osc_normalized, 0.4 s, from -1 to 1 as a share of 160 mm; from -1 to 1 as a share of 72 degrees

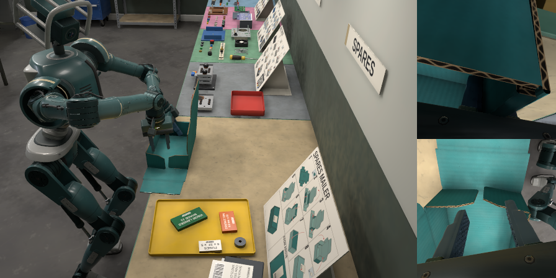R 419 -159 126, 4 10 -99, -97 -24 -6, 47. L 451 118 22, 50 -1 -87, -1 100 -1, 10. Base. Camera 691 -1364 944, -6 84 -54, 100 7 0

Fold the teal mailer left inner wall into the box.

[-0.001, -0.001, -0.001, 0.000, 0.002, 0.000, 0.23, 0.000, 0.000, 0.000, 0.000, 0.000, 0.000, 0.84, 0.000, 0.000, 0.000]
